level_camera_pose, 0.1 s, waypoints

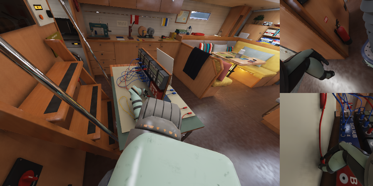R 115 569 608, 67 74 3, 7 -10 99, 11, tips 13 23 104, 13 56 105, 5 37 62. L -193 878 -379, 0 100 0, 89 0 -46, 13, tips 13 -21 105, 13 -57 105, 5 -37 62. Base. Head -72 40. Camera 1415, 5 66 75, 100 -8 0
R529642402567574503507490599011t500500500i500500500m500500500 L452719155500600500589500454013t500500500i500500500m500500500 B500500500 E500500

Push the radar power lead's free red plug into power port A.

R531644402567574503507490599012 L452719155500600500589500454014 E502500
